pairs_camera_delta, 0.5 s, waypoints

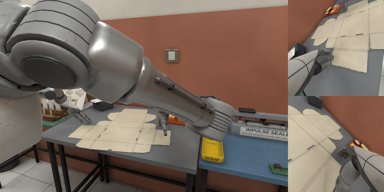R 100 179 935, 2 99 16, 4 -16 99, 104, tips 7 -23 126, 25 126 126, 7 126 127, -11 127 123. L -422 168 1011, -18 97 13, -80 -7 -60, 39, tips 30 -104 101, 28 -153 108, 5 -166 110, -19 -156 105. Base. Camera 1265, -2 -96 -28

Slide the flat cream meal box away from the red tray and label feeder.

R: position x=+0 y=+25 z=+5 rotation rx=+0.3 ry=+0.0 rz=-0.1 thumb thumb_x=+0 thumb_y=-1 thumb_z=+0 index index_x=+0 index_y=+0 index_z=+0 middle middle_x=+0 middle_y=+0 middle_z=+0 ring ring_x=+0 ring_y=+0 ring_z=+1 | L: position x=+0 y=+25 z=+5 grip=+1 thumb thumb_x=+0 thumb_y=+0 thumb_z=+0 index index_x=+0 index_y=-3 index_z=-4 middle middle_x=+0 middle_y=+1 middle_z=+0 | base forward=+0 left=+0 turn_left=+0.0
